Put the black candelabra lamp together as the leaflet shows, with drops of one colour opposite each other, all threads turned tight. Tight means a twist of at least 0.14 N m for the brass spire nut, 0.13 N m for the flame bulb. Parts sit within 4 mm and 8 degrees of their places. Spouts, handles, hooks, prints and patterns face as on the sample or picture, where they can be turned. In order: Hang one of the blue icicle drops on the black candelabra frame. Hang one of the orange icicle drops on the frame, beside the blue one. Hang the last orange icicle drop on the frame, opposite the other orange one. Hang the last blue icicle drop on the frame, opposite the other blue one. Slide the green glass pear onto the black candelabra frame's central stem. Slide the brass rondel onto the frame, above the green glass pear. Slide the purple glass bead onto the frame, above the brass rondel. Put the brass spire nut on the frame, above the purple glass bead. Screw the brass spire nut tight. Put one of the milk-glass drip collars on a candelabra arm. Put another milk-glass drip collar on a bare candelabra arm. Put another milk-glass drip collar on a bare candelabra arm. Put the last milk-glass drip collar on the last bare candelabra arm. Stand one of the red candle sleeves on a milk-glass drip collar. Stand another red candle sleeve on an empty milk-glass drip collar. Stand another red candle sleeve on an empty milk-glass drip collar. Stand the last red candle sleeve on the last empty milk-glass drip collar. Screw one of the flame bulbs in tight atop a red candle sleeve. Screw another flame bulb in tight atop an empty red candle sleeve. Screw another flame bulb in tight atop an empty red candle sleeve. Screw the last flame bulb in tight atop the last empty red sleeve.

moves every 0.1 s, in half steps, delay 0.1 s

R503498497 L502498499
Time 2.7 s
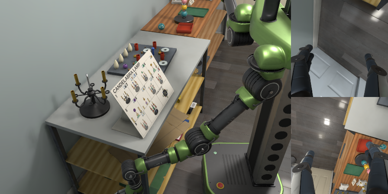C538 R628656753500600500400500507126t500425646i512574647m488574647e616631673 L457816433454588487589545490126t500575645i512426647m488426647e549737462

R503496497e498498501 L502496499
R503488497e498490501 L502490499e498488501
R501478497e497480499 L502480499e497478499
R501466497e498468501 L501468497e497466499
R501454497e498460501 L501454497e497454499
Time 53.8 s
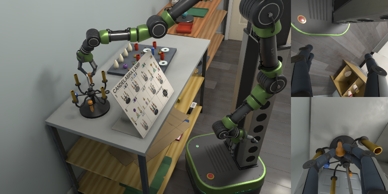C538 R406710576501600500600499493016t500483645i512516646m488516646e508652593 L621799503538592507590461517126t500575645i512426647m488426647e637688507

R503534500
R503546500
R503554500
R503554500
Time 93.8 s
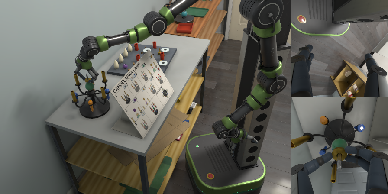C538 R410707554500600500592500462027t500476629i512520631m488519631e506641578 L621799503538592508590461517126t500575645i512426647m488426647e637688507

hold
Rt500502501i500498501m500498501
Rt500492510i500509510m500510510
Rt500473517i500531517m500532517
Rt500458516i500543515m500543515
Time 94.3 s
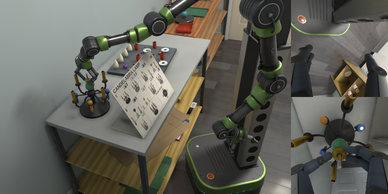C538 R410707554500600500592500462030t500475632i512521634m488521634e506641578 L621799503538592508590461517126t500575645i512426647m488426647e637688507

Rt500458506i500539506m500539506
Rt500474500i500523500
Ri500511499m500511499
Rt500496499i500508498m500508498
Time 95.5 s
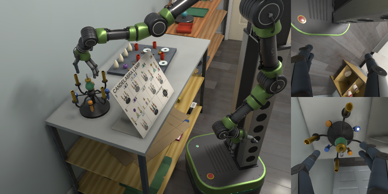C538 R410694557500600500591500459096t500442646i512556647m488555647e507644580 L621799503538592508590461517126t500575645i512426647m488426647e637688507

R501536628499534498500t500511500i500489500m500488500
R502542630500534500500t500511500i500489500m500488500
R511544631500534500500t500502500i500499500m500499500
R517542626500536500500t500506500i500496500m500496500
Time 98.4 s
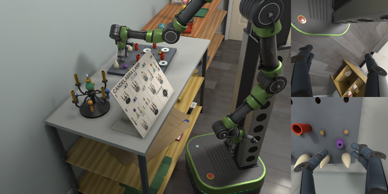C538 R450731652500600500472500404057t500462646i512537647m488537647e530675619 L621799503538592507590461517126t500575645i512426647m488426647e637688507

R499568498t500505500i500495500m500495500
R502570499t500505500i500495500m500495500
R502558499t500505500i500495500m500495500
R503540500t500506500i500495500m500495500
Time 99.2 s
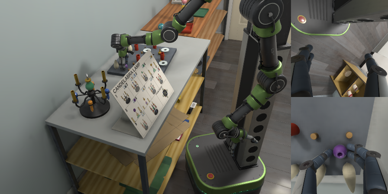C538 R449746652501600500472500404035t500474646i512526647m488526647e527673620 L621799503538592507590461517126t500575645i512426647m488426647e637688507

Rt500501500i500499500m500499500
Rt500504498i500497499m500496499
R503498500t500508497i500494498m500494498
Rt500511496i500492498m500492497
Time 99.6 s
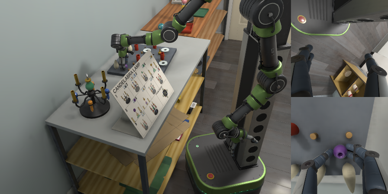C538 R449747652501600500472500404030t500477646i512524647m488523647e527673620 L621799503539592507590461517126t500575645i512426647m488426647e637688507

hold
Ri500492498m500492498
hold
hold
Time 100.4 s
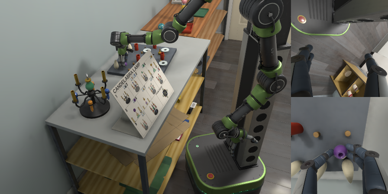C538 R449741652500600500472500404028t500478645i512523647m488523647e528674619 L621799503539592507590461517126t500575645i512426647m488426647e637688507

R467394465500484500500
R461412457500468500500
R454432450500458500500
R447444445500454500500
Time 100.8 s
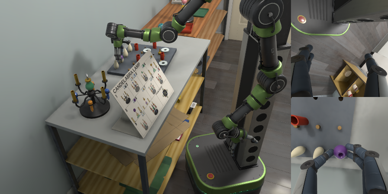C538 R444724646500600500482500402028t500478645i512523647m488523647e526673617 L621799503539592507590461517126t500575645i512426647m488426647e637688507

R442452439500452500500
R439458434501452502500
R436460428501452502500
R437460425501452502500
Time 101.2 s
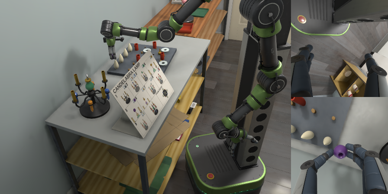C538 R433717636500600501510501400028t500478645i512523647m488523647e522669613 L621799503539592507590461517126t500575645i512426647m488426647e637688507

R439460421500452500500
R442458416500452500500
R445456409500452500500
R446452400500454503500
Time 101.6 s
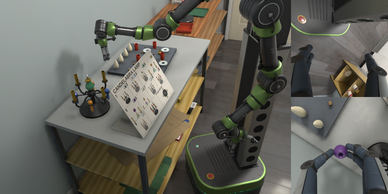C538 R423710623500600501537501407028t500478645i512523647m488523647e516664608 L621799503539592507590461517126t500575645i512426647m488426647e637688507

R448452391500452503500
R453452387498452501500
R461450384500452500500
R466450382500454500500
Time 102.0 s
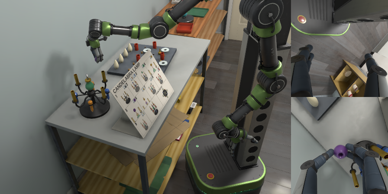C538 R414703605500600501561501421028t500478645i512523647m488523647e511657601 L621799503539592507590461517126t500575645i512426647m488426647e637688507

R474450378498456501500
R482450375498460501500
R491448371498462501500
R497448368501464502500
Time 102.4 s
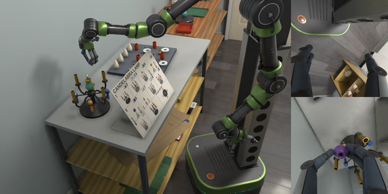C538 R409695584500600501579501438028t500478645i512523647m488523647e508651593 L621799503539592507590461517126t500575645i512426647m488426647e637688507

R501448368501466502500
R505452372500468500500
R507468391498472501500t500509498m500491498
R506486417498478501500
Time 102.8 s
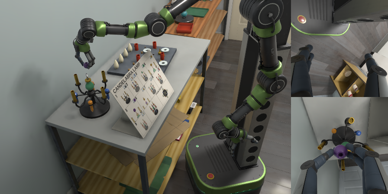C538 R409687562499600501589501455028t500478645i512523647m488523647e506644583 L621799503538592507590461517126t500575645i512426647m488426647e637688507

R505498451
hold
hold
hold
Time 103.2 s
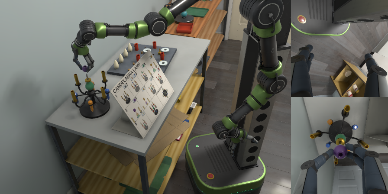C538 R409686554499600501592502462028t500478645i512523647m488523647e506642578 L621799503538592508590461517126t500575645i512426647m488426647e637688507

hold
hold
hold
R502500503
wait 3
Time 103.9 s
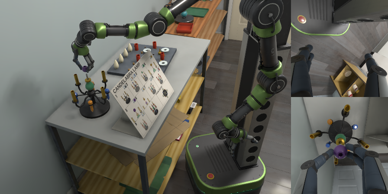C538 R409686554498600501592502462028t500478645i512523647m488523647e507642578 L621799503538592508590461517126t500575645i512426647m488426647e637688507

R504506502502498499500
R503514500
R503518500
R501518502
R501518502
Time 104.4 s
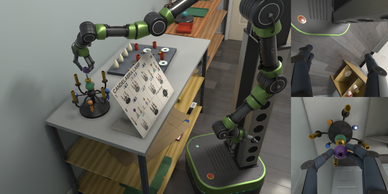C538 R409688554499600501593501462028t500478645i512523647m488523647e507642578 L621799503538592508590461517126t500575645i512426647m488426647e637688507

R504522502
R503532500
R504544502
R503542500
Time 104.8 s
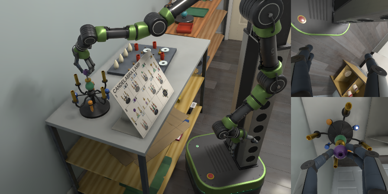C538 R409692554499600501593501462028t500478645i512523647m488523647e507642578 L621799503538592508590461517126t500575645i512426647m488426647e637688507

R502532503
hold
R502506503
hold
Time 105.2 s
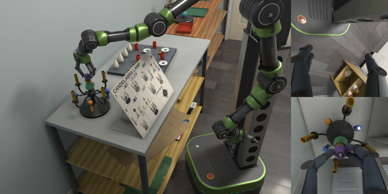C538 R409699554499600501593501462028t500478646i512523647m488523647e507642578 L621799503538592508590461517126t500575645i512426647m488426647e637688507

hold
hold
Rt500507498i500494498m500493498
Rt500502499i500498499m500498499
Rt500499500i500501500m500501500
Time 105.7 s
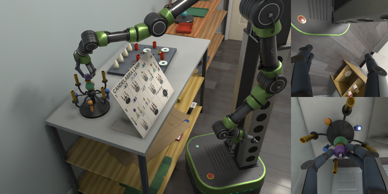C538 R409699554499600501593501462028t500478646i512523647m488523647e507642578 L621799503538592508590461517126t500575645i512426647m488426647e637688507

Rt500498500i500502500m500502500
Rt500497500i500503500m500503500
R503498500t500496500i500504500m500504500
Rt500492500i500507500m500507500
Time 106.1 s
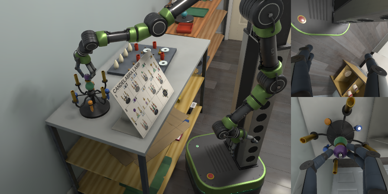C538 R409699554499600502593501462034t500475646i512526647m488526647e507642578 L621799503538592508590461517126t500575645i512426647m488426647e637688507

Ri500505500
Rm500503500
hold
R504492502
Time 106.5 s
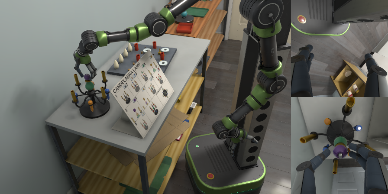C538 R409699554499600502593501462046t500468646i512531647m488531647e507642578 L621799503538592508590461517126t500575645i512426647m488426647e637688507

R506468505
R511444514
R530450542500508500500
R555476574500518500500
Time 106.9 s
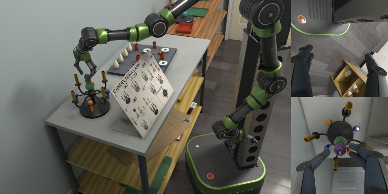C538 R410695555499600502593502462047t500468646i512531647m488531647e507644579 L621799503538592508590461517126t500575645i512426647m488426647e637688507

R574506599500524500500
R583520610500526500500
R584528612499526498500
R584532615499528498500
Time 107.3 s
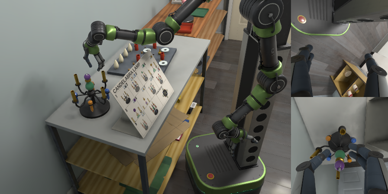C538 R420693568498600501588502452047t500468646i512531647m488531647e516659586 L621799503538592508590461517126t500575645i512426647m488426647e637688507

R583534613500528497500
R583534613502528499500
R583532610502526499500
R583532610500526500500
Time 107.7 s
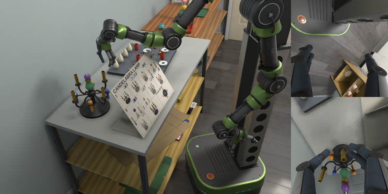C538 R433699587499600501579501439047t500468646i512531647m488531647e527672595 L621799503538592508590461517126t500575645i512426647m488426647e637688507

R583532610500526500500
R584532612500526500500
R583532610500526497500
R583532610500526497500
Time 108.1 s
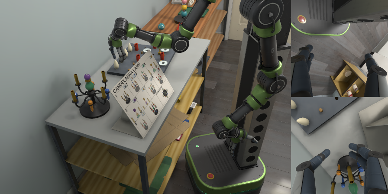C538 R447704605499600501569501428047t500468646i512531647m488531647e539681603 L621799503538592507590461517126t500575645i512426647m488426647e637688507

R581532611500526497500
R581532611502526499500
R583530610500526500500
R583530610500526500500
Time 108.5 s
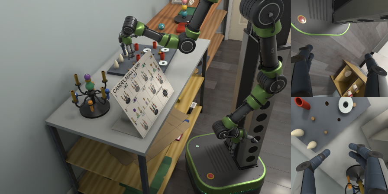C538 R462711626500600501556501417047t500468646i512531647m488531647e550687609 L621799503538592507590461517126t500575645i512426647m488426647e637688507

R582530609500526500500
R582532609502526499500
R582532609502528499500
R583532610502528499500
